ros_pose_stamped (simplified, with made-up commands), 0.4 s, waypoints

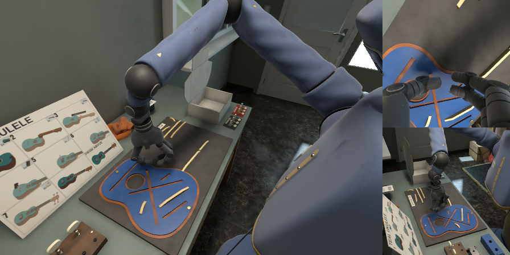R 574 184 58, -11 -10 -99, -65 -75 15, 18, tips 0 -21 159, 15 19 160, -15 19 160. Base. Camera 171 483 625, 49 -62 -62, -76 -65 6
pose: {position: {x: 0.5739, y: 0.1837, z: 0.0584}, orientation: {x: 0.935, y: -0.348, z: -0.035, w: 0.065}}
gripper: {position: 0.0177}
thumb: {thumb_x: 0.0000, thumb_y: -0.0210, thumb_z: 0.1586}
index: {index_x: 0.0152, index_y: 0.0192, index_z: 0.1602}
middle: {middle_x: -0.0152, middle_y: 0.0192, middle_z: 0.1603}
base: {forward: 0.0000, left: 0.0000, turn_left: 0.000}

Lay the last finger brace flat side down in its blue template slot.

pose: {position: {x: 0.6582, y: 0.0597, z: 0.0603}, orientation: {x: 0.975, y: -0.212, z: -0.022, w: 0.058}}
gripper: {position: 0.0179}
thumb: {thumb_x: 0.0000, thumb_y: -0.0212, thumb_z: 0.1585}
index: {index_x: 0.0152, index_y: 0.0193, index_z: 0.1601}
middle: {middle_x: -0.0152, middle_y: 0.0193, middle_z: 0.1602}
base: {forward: -0.0001, left: -0.0001, turn_left: 0.000}
